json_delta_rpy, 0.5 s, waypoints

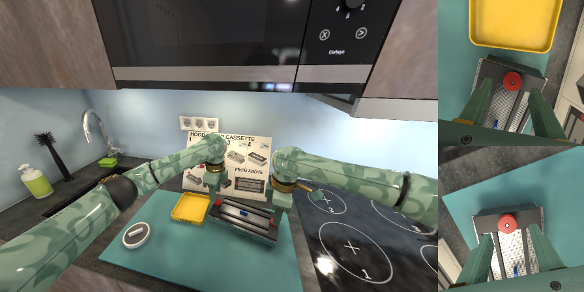R 510 -82 116, 0 -2 -100, -100 9 0, 46. L 551 138 117, 0 -1 -100, 100 -9 0, 46. Base. Camera 141 22 538, 87 22 -45, 24 -97 0

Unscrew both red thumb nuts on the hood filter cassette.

{"right": {"position": {"x": 5.8, "y": -1.8, "z": -40.8}}, "left": {"position": {"x": 2.9, "y": -5.5, "z": -40.8}}, "base": {"forward": 0.2, "left": -0.2, "turn_left": 0.0}}
